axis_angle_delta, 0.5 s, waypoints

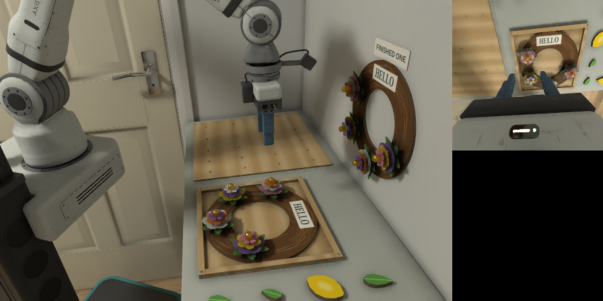R 153 -503 169, 0 -1 -100, -91 -42 0, 53. Base. Camera -473 -663 499, 81 33 -50, 33 -94 -8

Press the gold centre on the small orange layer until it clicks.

position: 0.0 0.0 0.4; rotation: 0.98 0.17 0.06 0.1; gripper: 7.0
base: 0.0 0.0 0.0
